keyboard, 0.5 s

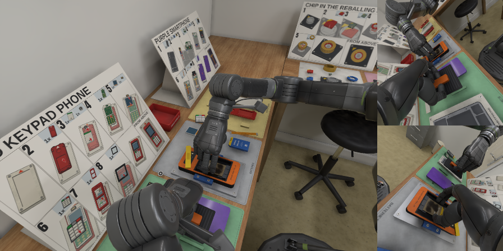R 68 496 392, -2 100 -2, -40 -3 -92, 36, tips 15 21 124, 23 72 125, 6 72 125, -10 40 66, -22 39 60. L -2 464 217, 0 100 1, -41 1 -91, 7, tips 17 -31 107, 18 -61 108, 6 -45 65, -10 -43 58, -22 -41 53. Base. Camera 1358, 0 67 75, 100 1 0

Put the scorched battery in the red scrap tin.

R> f9 x1 index 0 -3 0 middle -1 -2 0 L> x7
